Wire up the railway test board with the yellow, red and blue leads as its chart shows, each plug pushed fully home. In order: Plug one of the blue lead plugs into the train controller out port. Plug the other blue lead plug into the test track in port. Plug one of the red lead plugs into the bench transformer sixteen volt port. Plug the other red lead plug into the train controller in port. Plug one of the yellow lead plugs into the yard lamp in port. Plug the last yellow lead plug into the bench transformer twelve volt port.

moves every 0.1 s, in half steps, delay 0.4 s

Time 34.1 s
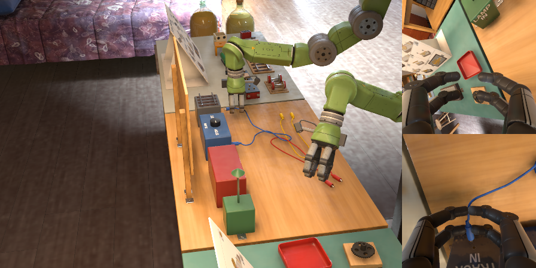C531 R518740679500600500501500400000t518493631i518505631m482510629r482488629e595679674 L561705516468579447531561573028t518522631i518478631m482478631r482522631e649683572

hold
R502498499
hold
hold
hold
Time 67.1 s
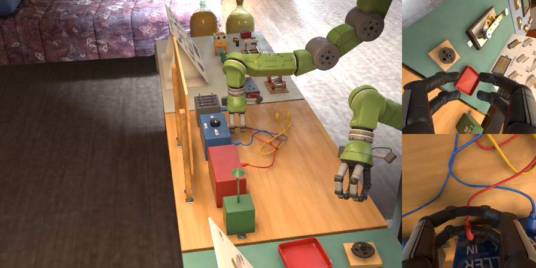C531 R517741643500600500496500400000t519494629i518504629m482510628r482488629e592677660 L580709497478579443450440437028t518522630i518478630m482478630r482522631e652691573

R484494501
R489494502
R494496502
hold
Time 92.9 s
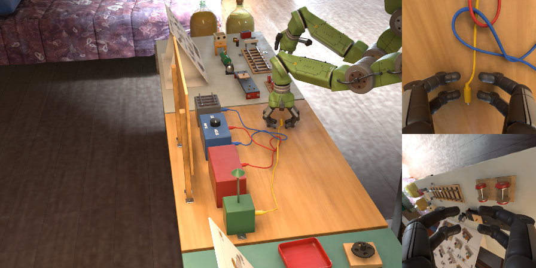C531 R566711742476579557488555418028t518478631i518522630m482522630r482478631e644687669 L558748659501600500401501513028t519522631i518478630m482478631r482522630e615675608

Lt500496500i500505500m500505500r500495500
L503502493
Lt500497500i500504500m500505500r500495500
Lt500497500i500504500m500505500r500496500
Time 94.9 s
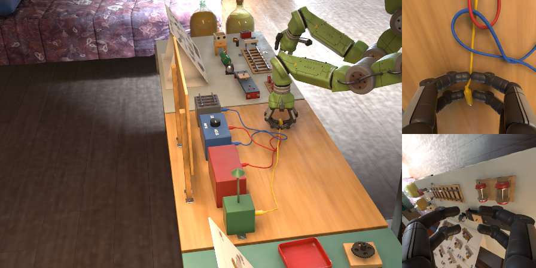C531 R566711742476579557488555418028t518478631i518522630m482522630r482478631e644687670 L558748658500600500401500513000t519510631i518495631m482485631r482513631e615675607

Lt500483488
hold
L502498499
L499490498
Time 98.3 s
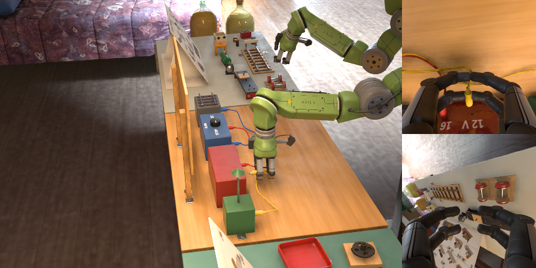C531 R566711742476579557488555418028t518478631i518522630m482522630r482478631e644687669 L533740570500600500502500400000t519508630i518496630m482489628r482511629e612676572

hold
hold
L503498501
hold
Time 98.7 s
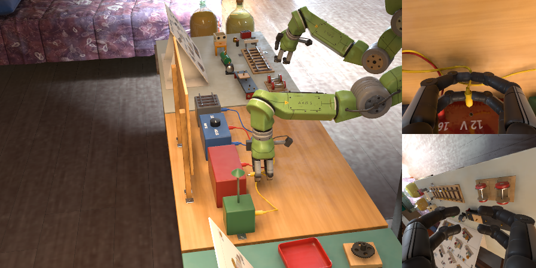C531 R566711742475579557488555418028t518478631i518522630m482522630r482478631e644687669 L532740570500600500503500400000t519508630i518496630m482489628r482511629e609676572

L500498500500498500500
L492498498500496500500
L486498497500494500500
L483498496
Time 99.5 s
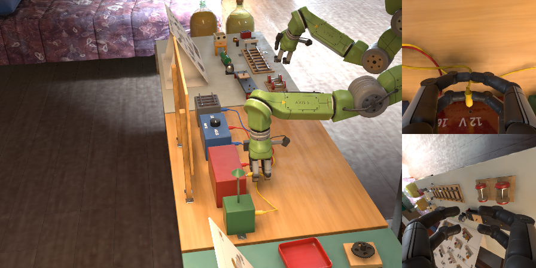C531 R566711742476579557488555418028t518478631i518522630m482522630r482478631e644687669 L530740570500600500505500400000t519508630i518496630m482489628r482511629e608675572

L490496499
L487494499
L484494498
L483494496
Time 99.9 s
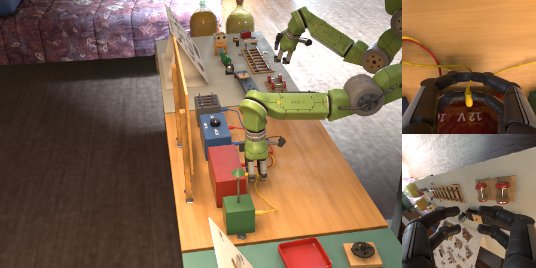C531 R566711742476579557488555418028t518478631i518522630m482522630r482478631e644687669 L527740569500600500506500400000t519508630i518496630m482489628r482511629e604673572

L482492498
L480492499m500524485
hold
L484494498
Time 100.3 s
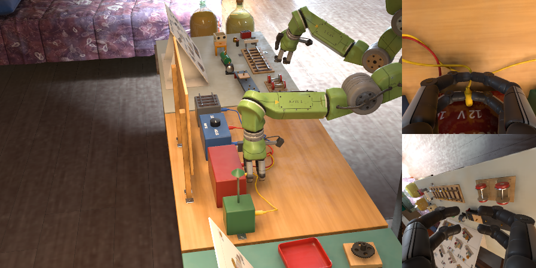C531 R566711742475579557488555418028t518478631i518522630m482522630r482478631e644687669 L526740569501600500506500400000t519508630i518496630m482489628r482511629e602672572

L489496498
hold
hold
hold
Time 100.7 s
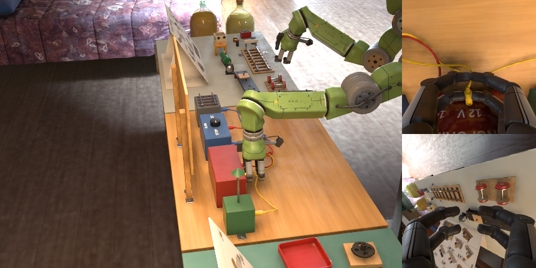C531 R567710742475579557488555418028t518478631i518522630m482522630r482478631e644687670 L526740569501600500505500400000t519508631i518496630m482489628r482511629e601672572

L496496500
L503498501
L504500502
L506500501500500500500
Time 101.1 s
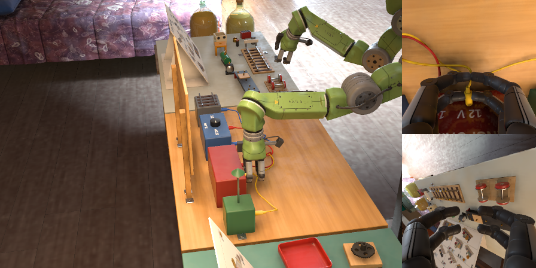C531 R566711742475579557488555418028t518478631i518522630m482522630r482478631e644687670 L526740569500600500505500400000t519508631i518496630m482488628r482511629e602672572

hold
hold
hold
hold
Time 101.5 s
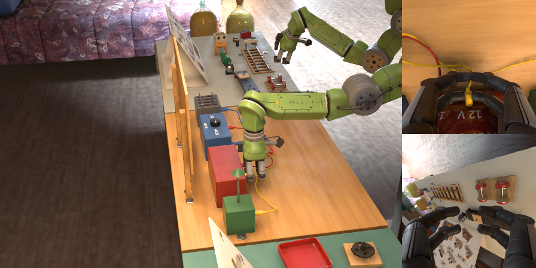C531 R566711742476579557488555418028t518478631i518522630m482522630r482478631e644687670 L526741569500600500506500400000t519508631i518496630m482489628r482511629e603673572

hold
hold
L504500500
hold
hold
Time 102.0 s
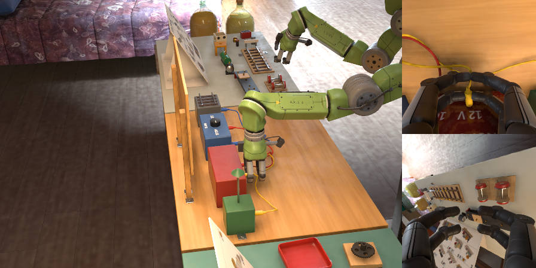C531 R566711742476579557488555418028t518478631i518522630m482522630r482478631e644687669 L526740569500600500506500400000t519508631i518496630m482489628r482511629e604673572

hold
L507500500
L513500501
L516500502
L513500501
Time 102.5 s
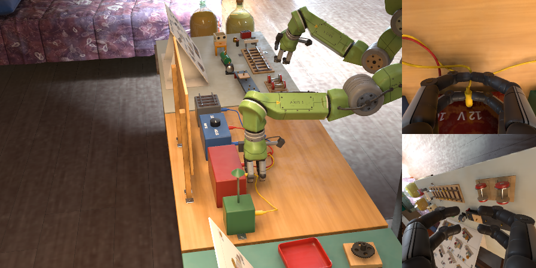C531 R566711742476579557488555418028t518478631i518522630m482522630r482478631e644687669 L527741569500600500506500400000t519508631i518496630m482489628r482511629e604673572

L510500501
L510500501
hold
L504498500
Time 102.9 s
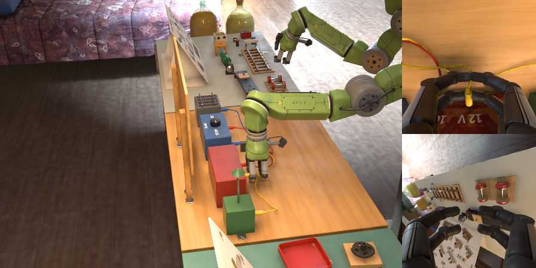C531 R566711742476579557488555418028t518478631i518522630m482522630r482478631e644687669 L528741569500600500506500400000t519508631i518496630m482489628r482511629e606674572

hold
hold
hold
hold
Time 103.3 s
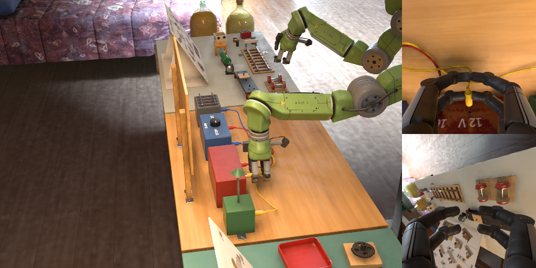C531 R566711742476579557488555418028t518478631i518522630m482522630r482478631e644687669 L530741570500600500506500400000t519508631i518496630m482489628r482511629e607675572

hold
hold
hold
hold
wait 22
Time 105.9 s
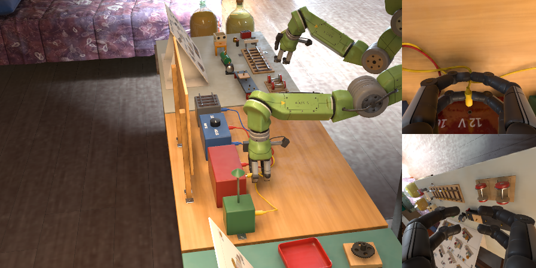C531 R566711742476579557488555418028t518478631i518522630m482522630r482478631e644687669 L530741570500600500506500400000t519508631i518496631m482489628r482511629e607675572

hold
hold
hold
hold
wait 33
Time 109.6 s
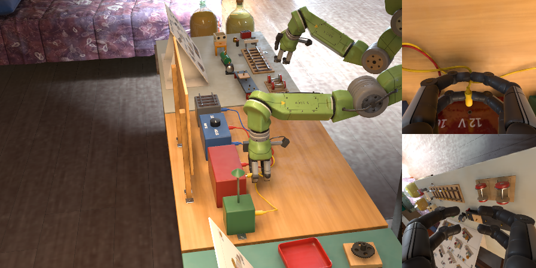C531 R566711742476579557488555418028t518478631i518522630m482522630r482478631e644687669 L530741570500600500506500400000t519508631i518496631m482489628r482511629e607675572

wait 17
L500500500499498506500
L497500499499498513500
L497500499499498513500
L494500499498496511500
L494500499498498508500
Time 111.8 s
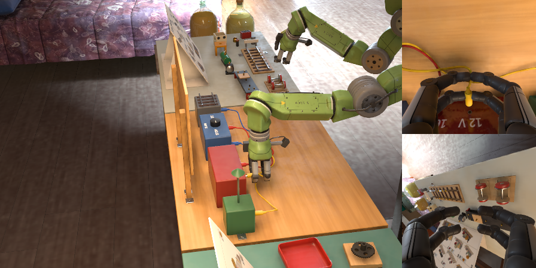C531 R566711742476579557488555418028t518478631i518522630m482522630r482478631e644687669 L530741570500600500506500400000t519508631i518496631m482489628r482511629e607675572

L494500499
L492498498
L489498498
L489498498
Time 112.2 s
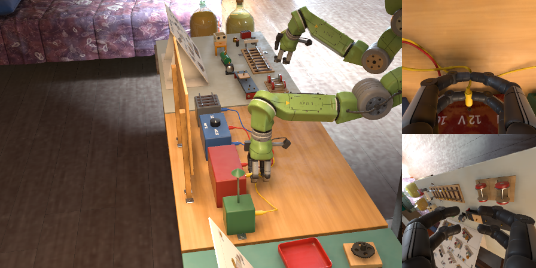C531 R566711742476579557488555418028t518478631i518522630m482522630r482478631e644687669 L529741569493600499507499400000t519508631i518496631m482489628r482511629e611677572

L489496498
L487494499
L484492498
L482492498
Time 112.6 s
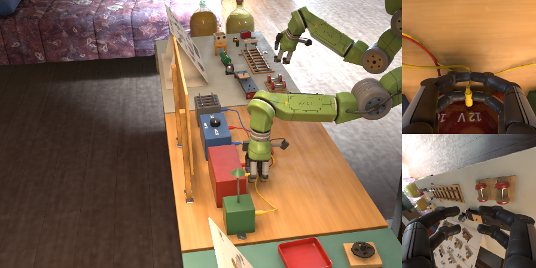C531 R566711742476579557488555418028t518478631i518522630m482522630r482478631e644687669 L527741569491600498508499400000t519508631i518496631m482489628r482511629e610677572

L479492497
L479492497
L483494496
L487494499
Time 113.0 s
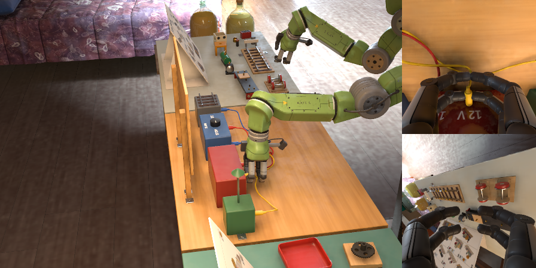C531 R566711742475579557488555418028t518478631i518522630m482522630r482478631e644687670 L526741569491600498508499400000t519508631i518496631m482489628r482511629e608676572

L492494498r500476483
L493496500
hold
hold
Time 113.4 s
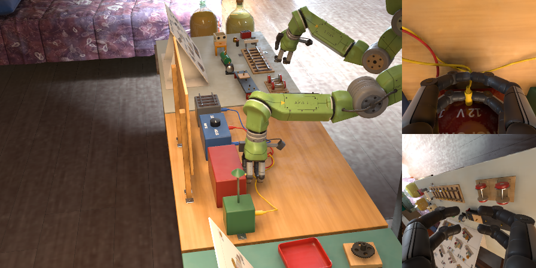C531 R566711742475579557488555418028t518478631i518522630m482522630r482478631e644687670 L524741569491600498507499400000t519508631i518496631m482489628r482511629e607675572

hold
L497496499
L501498502
L503500501
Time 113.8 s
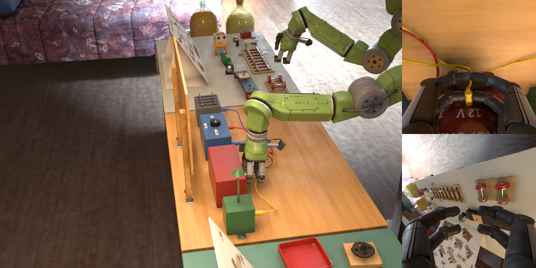C531 R566711742475579557488555418028t518478631i518522630m482522630r482478631e644687670 L524741569490600498508499400000t519508631i518496631m482489628r482511629e607676572

L506500501
hold
hold
hold
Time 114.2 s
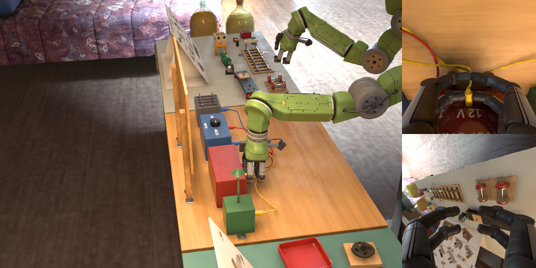C531 R566711742476579557488555418028t518478631i518522630m482522630r482478631e644687670 L525741569490599498508499400000t519508631i518496631m482489628r482511629e608676572

Lt499489491i500517485m500517490r500482489
Lt499501497i500500495m500504498r500496497
Lt500509500i500487499m500494502r500506501
Lt500510501i500486500m500492502r500508501
Lt500509502i500487502m500492502r500507501
Lt500503500i500494501m500496501r500504501
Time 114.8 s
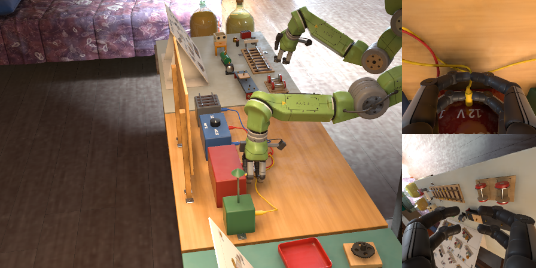C531 R566711742476579557488555418028t518478631i518522630m482522630r482478631e644687669 L525741569490600498508499400000t519508631i518496631m482489628r482511629e608676572

Lm500499500r500501500
hold
Lm500501500r500499500
hold
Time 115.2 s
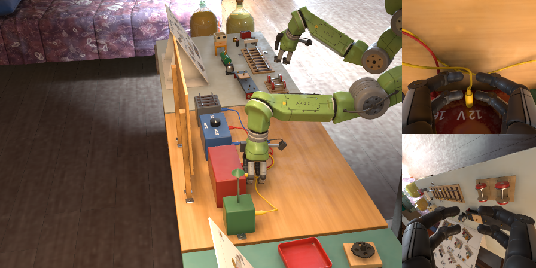C531 R566711742476579557488555418028t518478631i518522630m482522630r482478631e644687669 L525742569490600498508499400021t518519631i518482630m482481631r482519630e608676572

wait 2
L507490500
L512480500
L521464499
L529450498499500503500i500501500
L541432493493500512500
L550424485486500519500
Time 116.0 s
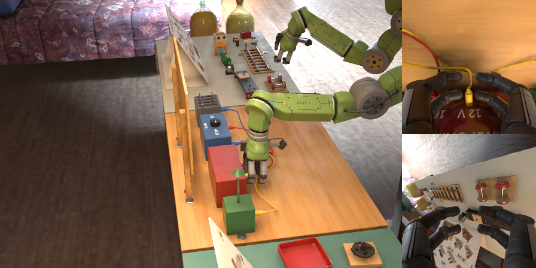C531 R566711742476579557488555418028t518478631i518522630m482522630r482478631e644687669 L526740569490600498508499400021t518518630i518481630m482482631r482518631e609676572

L557424470479498530500
L563432457473498539500
L566446443469498544500
L563460435466498543500
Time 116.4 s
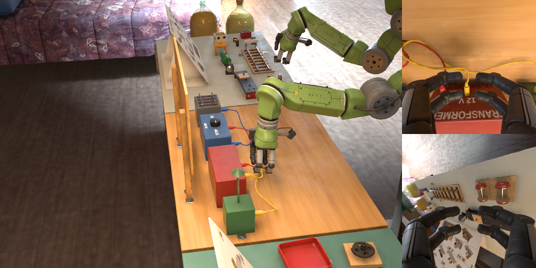C531 R566711742476579557488555418028t518478631i518522630m482522630r482478631e644687669 L532729568484599495508496400021t518518630i518482630m482482631r482518631e616677573

L560474438467498533500
L550482449471496521500
L536488467482496505500
L524494482492498495500
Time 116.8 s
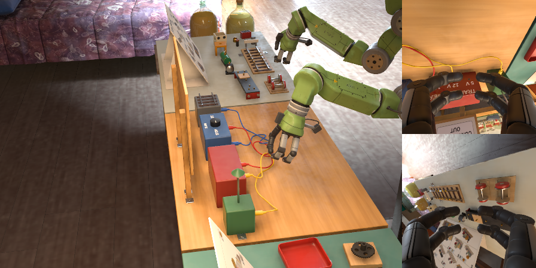C531 R566711742476579557488555418028t518478631i518522630m482522630r482478631e644687669 L542717560462590480512483402020t518518630i518482630m482482631r482518631e640682573

L512496492498498494500
hold
L502500499
hold
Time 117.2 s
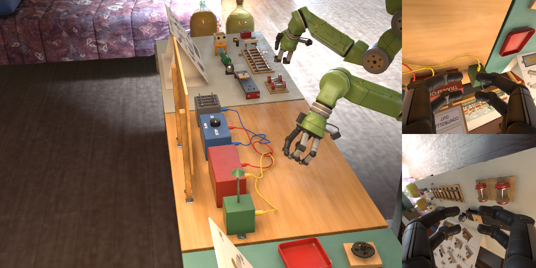C531 R566711742475579557488555418028t518478631i518522630m482522630r482478631e644687670 L552712549449578463517467407020t518518630i518482630m482482631r482518631e657685573

hold
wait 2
L499500498
hold
L502500499
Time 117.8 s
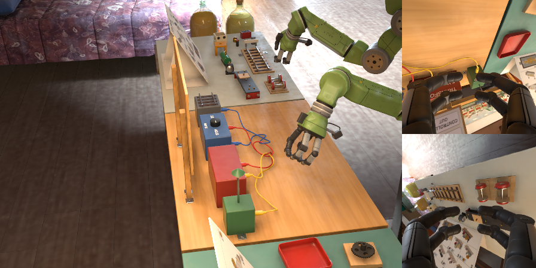C531 R566711742476579557488555418028t518478631i518522630m482522630r482478631e644687670 L553712548452579462517466407020t518518630i518482630m482482631r482518631e657685573

hold
hold
hold
hold
hold
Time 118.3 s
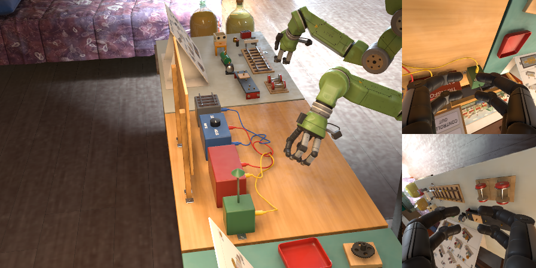C531 R566711742476579557488555418028t518478631i518522630m482522630r482478631e644687670 L553712548452579462517466407020t518518630i518482630m482482631r482518631e657685573

hold
hold
hold
hold
